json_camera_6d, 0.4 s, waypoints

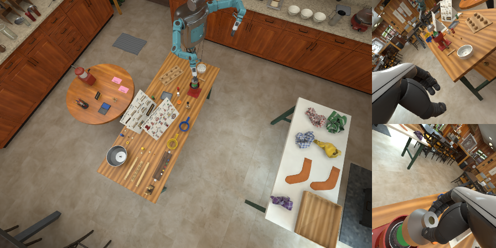R 96 -503 1696, 4 31 95, 8 95 -31, 32, tips 15 24 124, 23 71 125, 6 72 125. L 553 -1060 1827, 3 31 95, 39 -88 27, 28, tips 15 -26 124, 24 -68 125, 6 -68 125. Base. Camera 1762, -3 -31 -95
{"right": {"position": [0.096, -0.503, 1.696], "rotation": [0.996, -0.091, -0.009, 0.084, 0.947, -0.310], "gripper": 0.032, "thumb": [0.015, 0.024, 0.124], "index": [0.023, 0.071, 0.125], "middle": [0.006, 0.072, 0.125]}, "left": {"position": [0.553, -1.060, 1.827], "rotation": [-0.921, -0.361, 0.146, 0.388, -0.880, 0.274], "gripper": 0.028, "thumb": [0.015, -0.026, 0.124], "index": [0.024, -0.068, 0.125], "middle": [0.006, -0.068, 0.125]}, "base": [0.000, 0.000, 0.000]}

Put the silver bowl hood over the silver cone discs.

{"right": {"position": [0.097, -0.489, 1.739], "rotation": [0.996, -0.090, -0.010, 0.083, 0.947, -0.311], "gripper": 0.017, "thumb": [0.015, 0.036, 0.122], "index": [0.023, 0.065, 0.124], "middle": [0.006, 0.066, 0.123]}, "left": {"position": [0.553, -1.060, 1.827], "rotation": [-0.921, -0.360, 0.147, 0.388, -0.880, 0.274], "gripper": 0.028, "thumb": [0.015, -0.026, 0.124], "index": [0.024, -0.068, 0.125], "middle": [0.006, -0.068, 0.125]}, "base": [0.000, 0.000, 0.000]}
